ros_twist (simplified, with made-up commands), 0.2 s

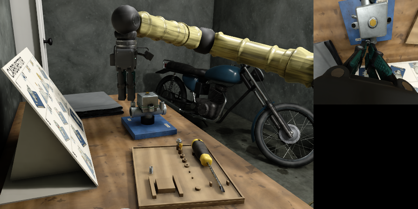R 773 -224 937, 0 1 -100, 15 99 1, 8. Camera 746 655 1164, -8 -96 -28, -100 8 1

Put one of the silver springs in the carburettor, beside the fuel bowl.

twist: {linear: {x: -0.001, y: -0.001, z: -0.022}, angular: {x: 0.00, y: 0.00, z: 0.00}}
gripper: {position: 0.000}
